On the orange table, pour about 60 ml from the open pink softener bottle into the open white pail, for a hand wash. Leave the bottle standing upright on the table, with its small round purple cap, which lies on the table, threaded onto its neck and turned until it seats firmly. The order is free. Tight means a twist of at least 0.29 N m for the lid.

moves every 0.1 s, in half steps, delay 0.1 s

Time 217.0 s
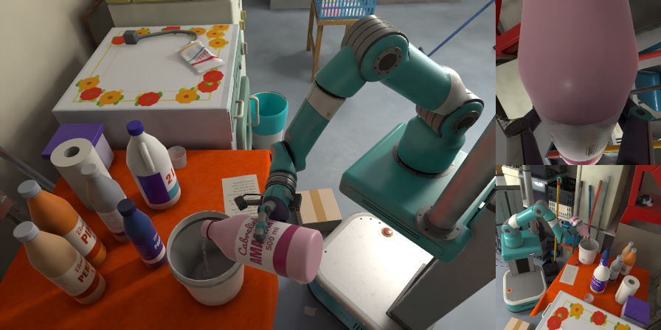C548 R502623310477495403521597490069t500459622i510542623m490543623e549570375

R510542495515500534500
R508536497517500534500
R505526498517500534500
R502510501515500534500
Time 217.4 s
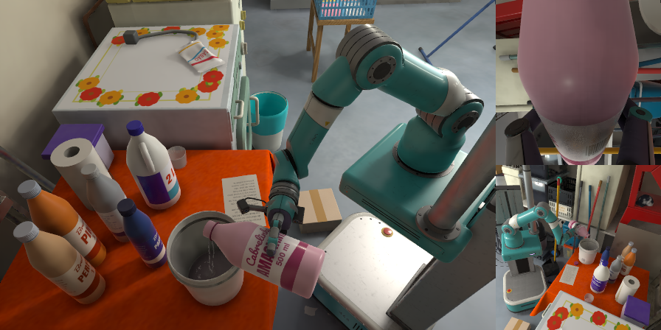C548 R503631309477501403497600502069t500459622i510542623m490543623e547573373

R497500503515500534500
R492492503517500534500
R492492505517500534500
R495490513515502534500
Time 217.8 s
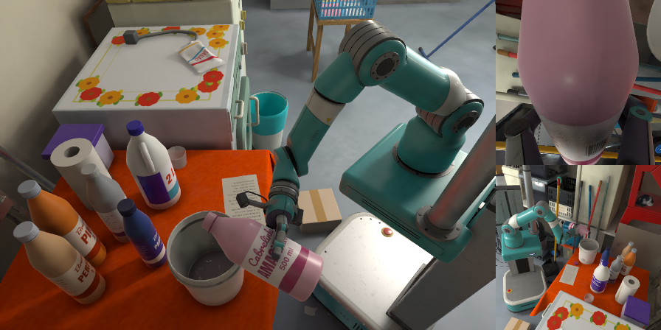C548 R503631309477507403472595513069t500459622i510542623m490543623e548571374

R499490525515504534500
R505488547516506532500
R512488569518510531500
R518486588516514530500
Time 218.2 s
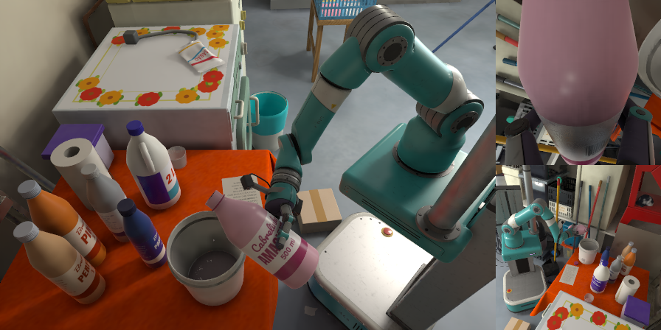C548 R503629317471512405452584525069t500459622i510542623m490543623e551566377

R520486600517516528500
R520488604517518528500
R517492605517518528500
R505502605517518524500
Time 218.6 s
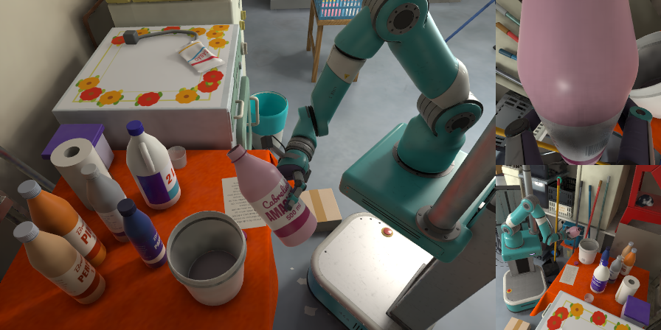C548 R507627338456516412439567542069t500459622i510542623m490543623e558558387

R488516603518518520500
R475526600519518518500
R466532599520516516500
R465536598520516516500
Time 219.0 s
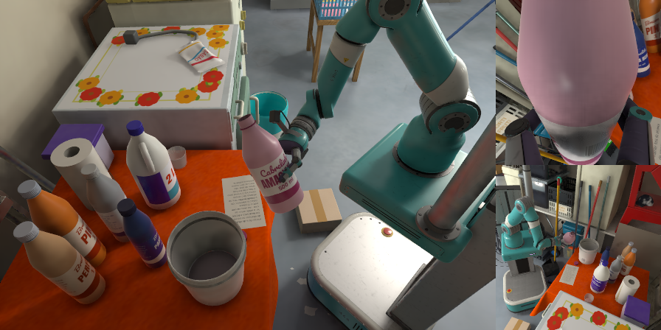C548 R504631359443520420437551558069t500459622i510542623m490543623e560557398

R465536596520518516500
R465536596520520516500
R465534596520518514500
R465536596518518513500
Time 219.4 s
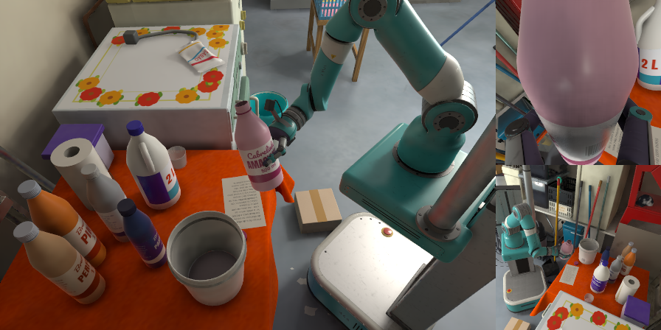C548 R497638379431523431440535572069t500459622i510542623m490543623e557562409

R465536596518518515500
R465536596520518516500
R466536594520518516500
R464536593520518516500
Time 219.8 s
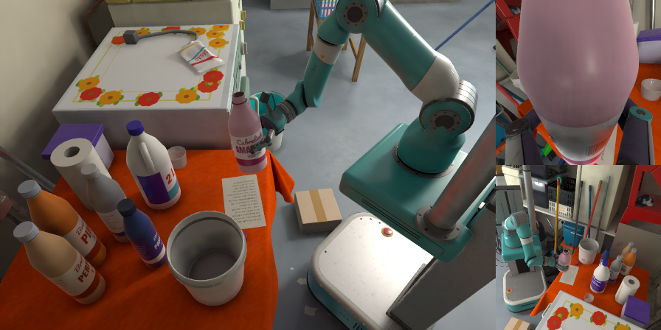C548 R489646400421524443446518582069t500459622i510542623m490543623e554570419

R465538591518518513500
R471554581517516513500
R478572562514514509500
R486580535
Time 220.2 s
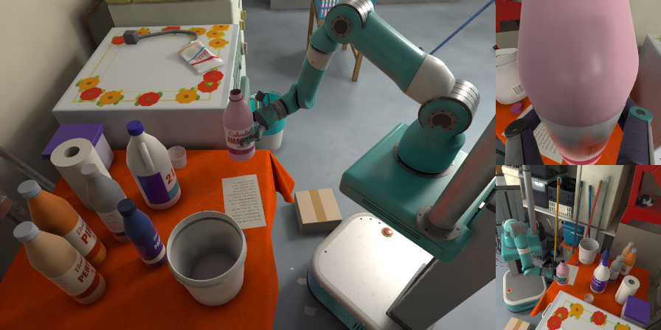C548 R483656418413521455455502589069t500459622i510542623m490543623e552580429

R496576511502504501500
R500556500
R501536498
R501518498
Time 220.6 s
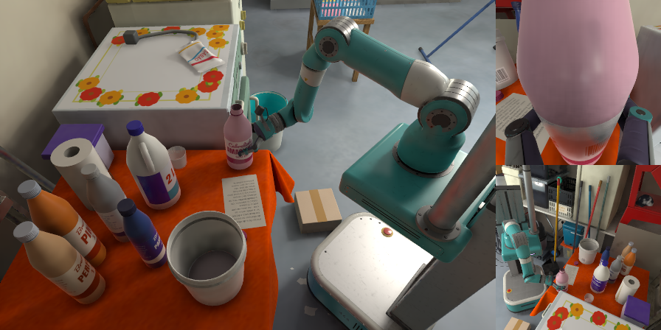C548 R481670421412521458457500590069t500459622i510542623m490543623e548594433

hold
R503500499500500500500
hold
R500500500
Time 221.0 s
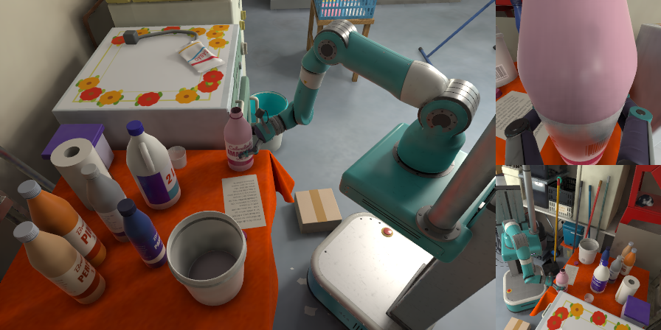C548 R482671421412521458457499590069t500459622i510542623m490543623e547596433

hold
hold
hold
hold
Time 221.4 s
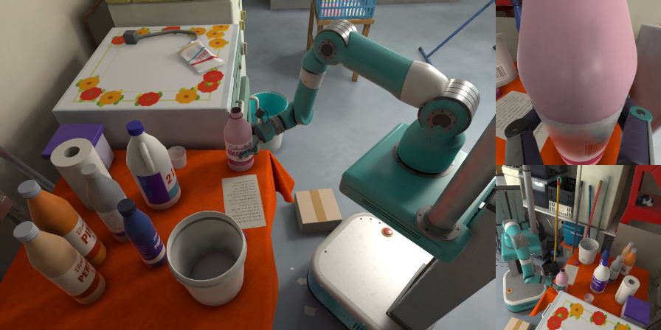C548 R482671421412521458457500590069t500459622i510542623m490543623e547596433

hold
hold
hold
Rt500523497i500479498m500479498
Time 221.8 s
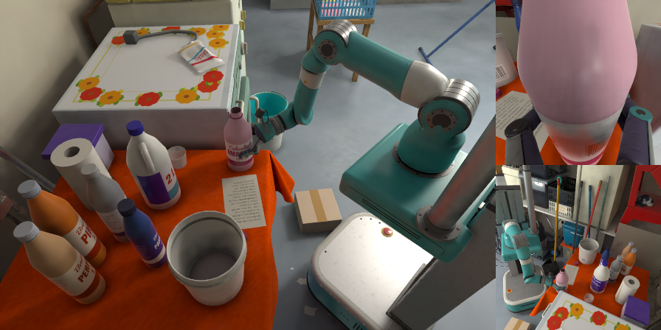C548 R482671421412521458457500590069t500459622i510542623m490543623e547596433

Rt500510500i500491500m500491500
Rt500499500i500501500m500501500
Rt500498500i500502500m500502500
Rt500498500i500503500m500503500
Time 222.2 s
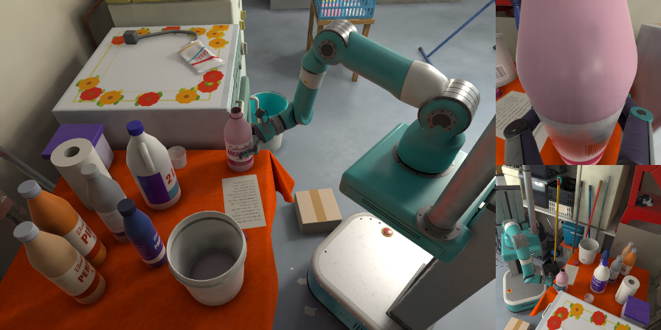C548 R482671421412521458457500590074t500456622i510544623m490544623e547596433

Rt500498500i500503500m500503500
Rt500490500i500510500m500509500
Rt500485500i500512500m500512500
Rt500489500i500509500m500508500
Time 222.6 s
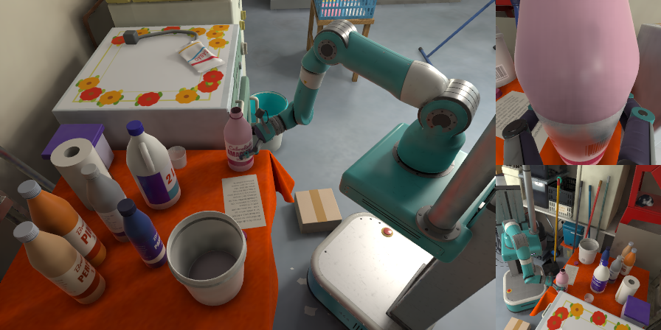C548 R482671421412521458457500590086t500450622i510551623m490551623e547596433

Rt500495500
hold
Rt500501500
hold
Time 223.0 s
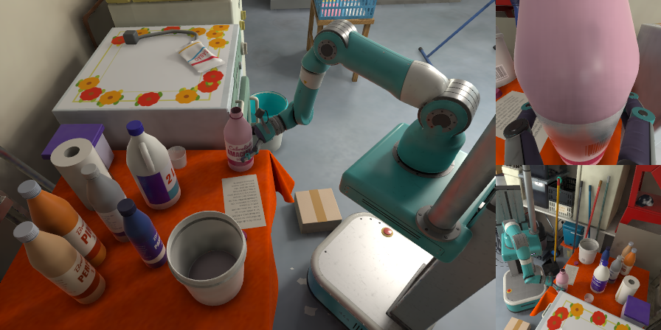C548 R482671421412521458457500590101t500442622i510557623m490557623e547596433

hold
R522496510t500498500i500501500m500502500
R545492522
R569480533i500501500
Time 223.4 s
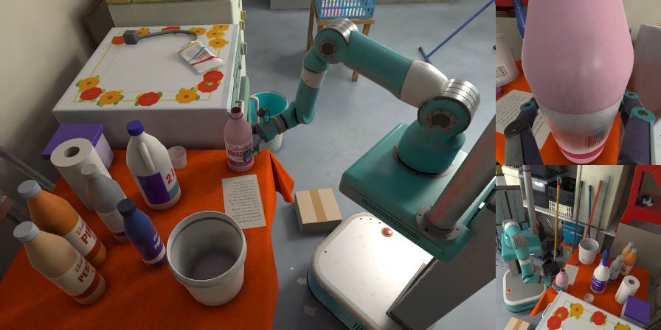C548 R484671422412521458457500590102t500442622i510558623m490558623e548596434

R584472537502496501500t500505500i500496500m500495500
R597468527510486502500t500513500i500488500m500487500
R603470510517474500500i500488500
R600476491523464500500t500509500i500489500m500488500
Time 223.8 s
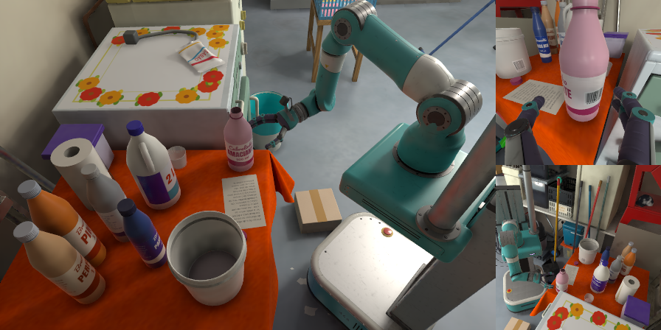C548 R503665428414523454452495588088t500449622i510551623m490551623e559589442

R588484476526458504500t500506500i500488500m500488500
R561496463530454505500i500488500m500489500
R531504452531454503500t500505500i500495500m500495500
R509510448532452506500t500506500i500495500m500496500
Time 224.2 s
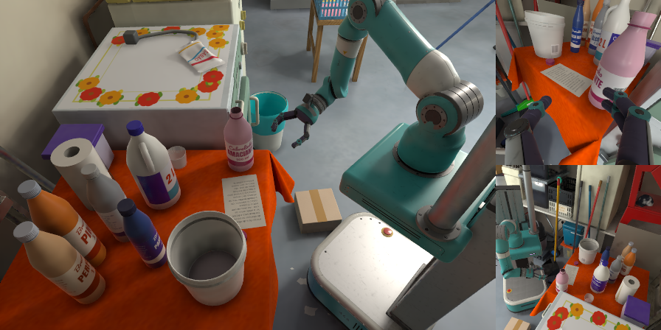C548 R519663422429532437430478568067t500456622i510538623m490538623e568581445

R499512446532452506500t500508500
R496512449529454507500t500503501i500494500m500494500
R497512452529456509500t500499500i500499500m500499500
R498512456530456511500t500502500
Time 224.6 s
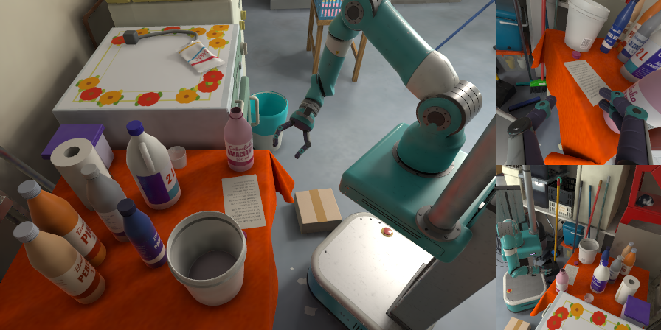C548 R519665411451545425414463534057t500462623i510534623m490534623e562578438

R497512458530456511500t500509499i500494499m500494499
R495512462530456511500t500502500i500501500m500501500
R497510464529454513500t500501500
R496510466528456515500t500498500
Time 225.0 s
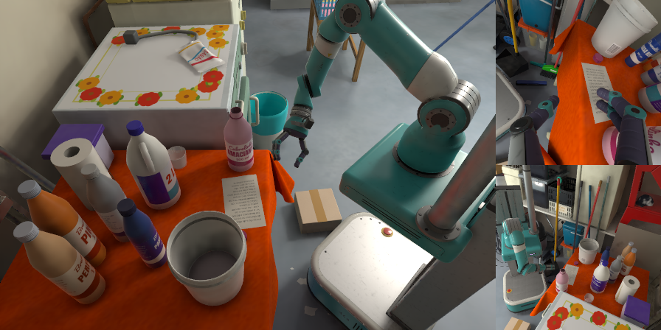C548 R519668402471558424412452497052t500466622i510532623m490532623e557575430

R493508469528456515500
R492508471528456517500
R489506472526456516500
R487504473525456518500
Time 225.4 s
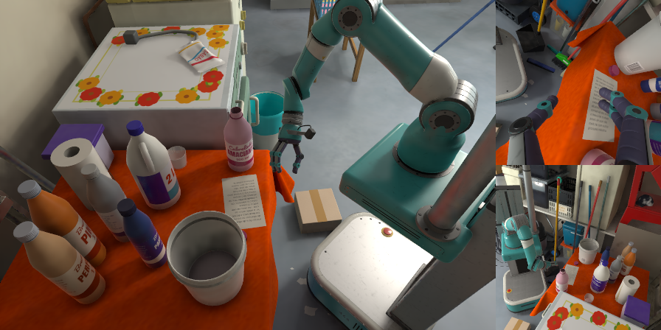C548 R518670396487571431426447459055t500465622i510534623m490535623e553572421

R485502473526456521500
R483502472526456521500
R480500473524456522500
R478498472522458521500
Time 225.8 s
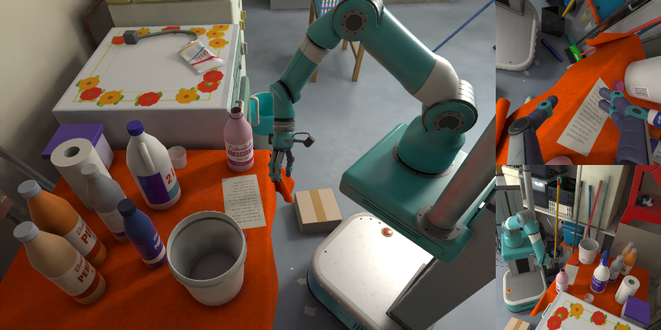C548 R514671390497582443452449429056t500465622i510534623m490535623e550570412

R477494472523458524500
R474492468523456524500
R472490468521456523500
R471488465520456525500
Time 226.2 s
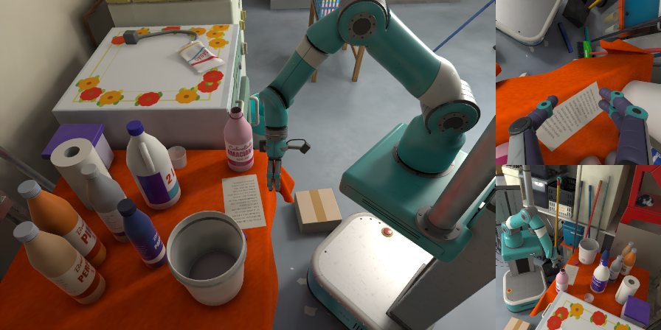C548 R509670384499590457485457411056t500465622i510534623m490535623e550567402

R469486463520456527500
R467482457520458527500
R466480455518458526500
R467476451517456528500
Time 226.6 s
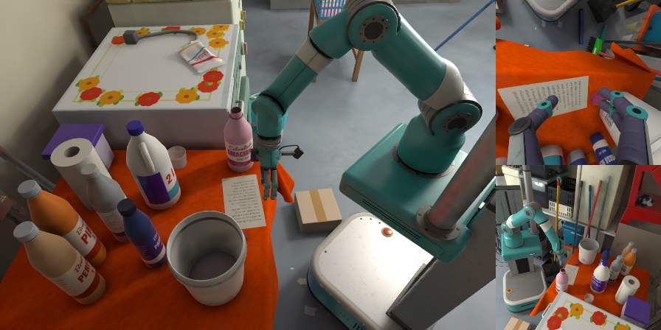C548 R502667376493595469521471407056t500465622i510534623m490535623e550565393

R466474448516456530500
R467474442516458530500
R467478440515460529500
R471504446510466523500
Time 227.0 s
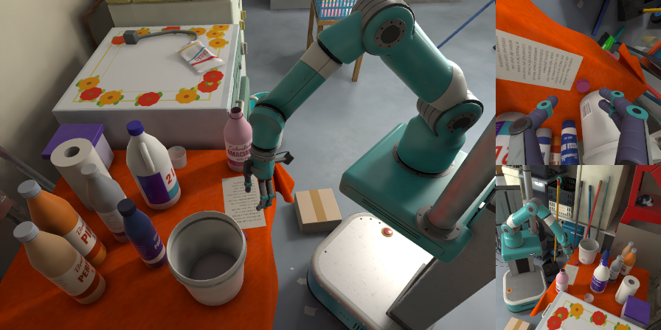C548 R495662365482596477554490416056t500465622i510534623m490535623e553563385

R474532456507476516500
R481548471503488508500
R489544485
R495526496499500502500
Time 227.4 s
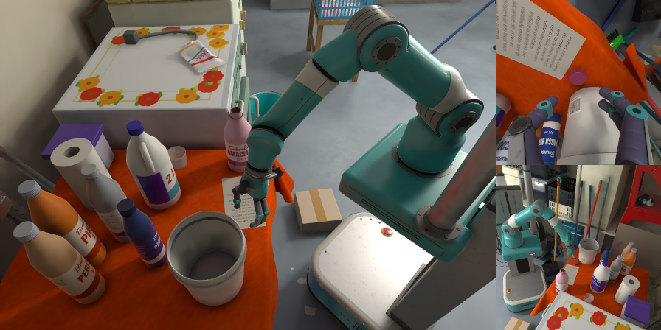C548 R490668357476595479566500425056t500465622i510534623m490535623e550567379

hold
hold
R500500500
hold
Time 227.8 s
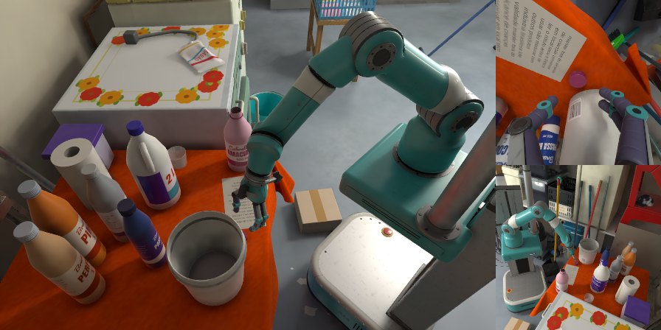C548 R489670357476595479566500425056t500465622i510534623m490535623e548569378

hold
hold
R497516497t500502500i500498500m500498500
R492534493t500508499i500494499m500494499
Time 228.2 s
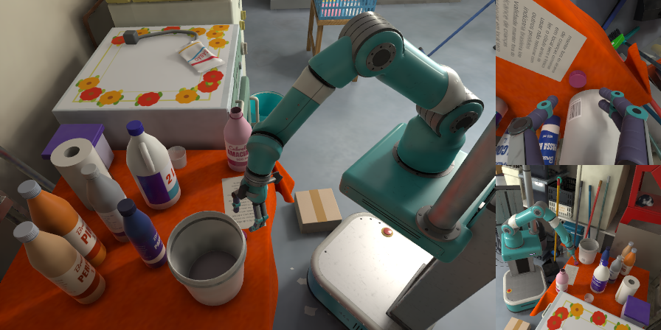C548 R489671357475595479566500425056t500465622i510534623m490535623e548570378

R486550491t500503500i500498500m500498500
R483556489t500509499i500493500m500493500
R487552489t500498500i500501500m500500501
R491540490i500501500
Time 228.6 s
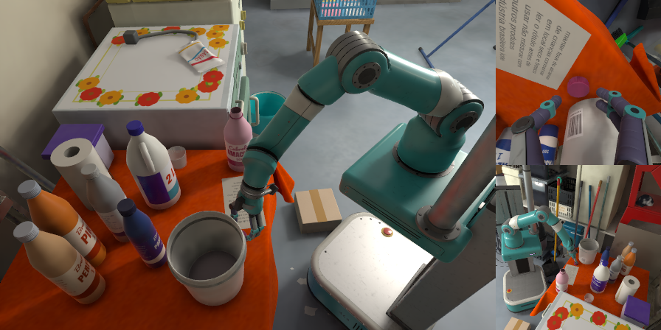C548 R486681354476595479566500425044t500471622i510530623m490530623e543577377

R491528495
R495520496
R499512497
hold
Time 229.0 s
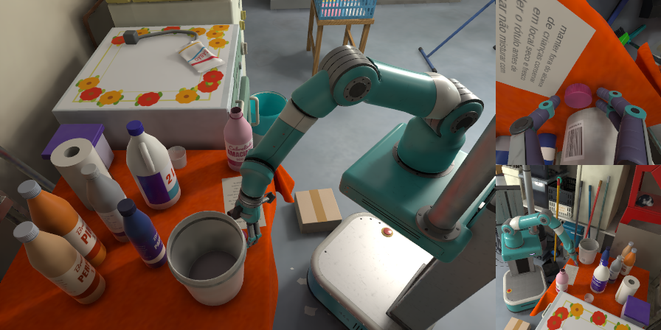C548 R485687353476595479566500425049t500468622i510531623m490531624e540583375

hold
Rt500504500i500496500m500495499
Rt500505500i500495500
Rm500495500
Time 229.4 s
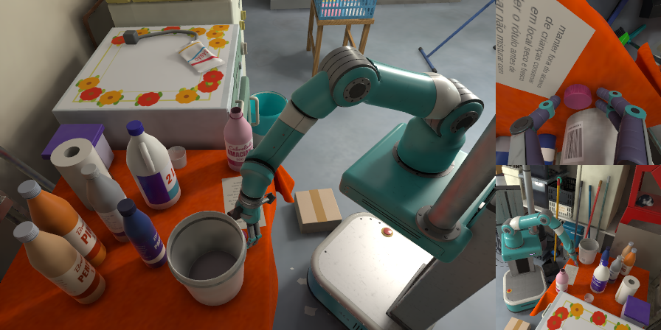C548 R485687353476595479566500425046t500469622i510530623m490529623e540583375

Rt500505500i500495500m500495500
Rt500505500i500495500m500496500
Ri500495500m500495500
Rt500505500i500495500m500495500
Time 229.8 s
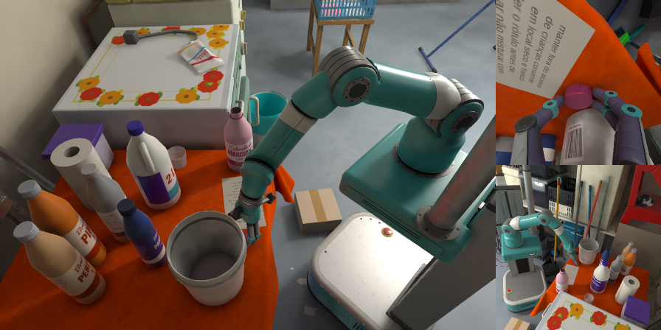C548 R485687353476595479566500425035t500475622i510525623m490524623e540583375

Rt500499500i500495500m500501500
Rt500499500i500495500m500501500
Rt500506499i500497499m500495499
Rt500514497i500493498m500490498
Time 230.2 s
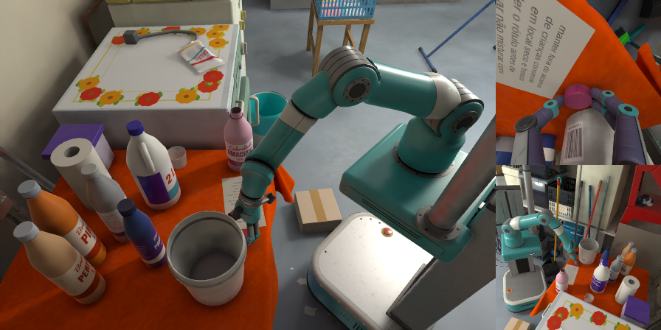C548 R485687353476595479566500425034t500474622i510522623m490524623e540583375

Rt500516495i500491497m500488497
Rt500512497i500493498m500491498
Ri500491498m500490498
Rt500511497
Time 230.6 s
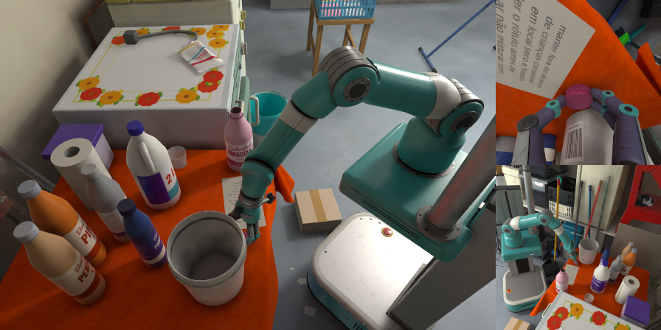C548 R485687353476595479566500425030t500477622i510522623m490522623e540583375

hold
hold
R501480503
R504456506
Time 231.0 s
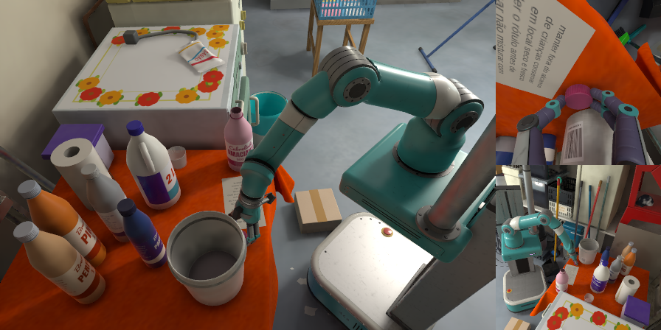C548 R485687353476595479566500425030t500477622i510522623m490522623e540583375

R507434516500502500500
R506422528500504500500
R505420547498506499500t500512496m500489497
R504424562498508499500t500514495i500490497m500488496
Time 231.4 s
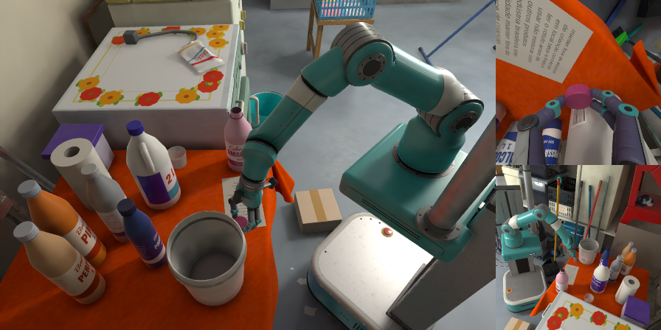C548 R486673357475594479565500424030t500477622i510522623m490522623e545574378

R503426570499510497500t500516495i500489497m500487496
R502428572501510498500i500488497m500486496
R502428572501510498500
R502428572500510500500
